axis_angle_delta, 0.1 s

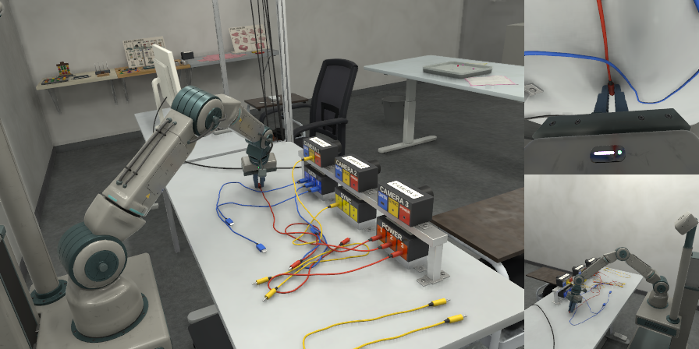R 581 418 17, 7 40 -91, -98 17 0, 10. Base. Camera 166 -804 609, 30 87 -40, 93 -37 -9

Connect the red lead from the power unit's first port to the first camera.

position: 0.6 -0.5 3.6; rotation: 0.00 0.00 -1.00 1.8; gripper: 0.0
base: 0.0 0.0 0.0
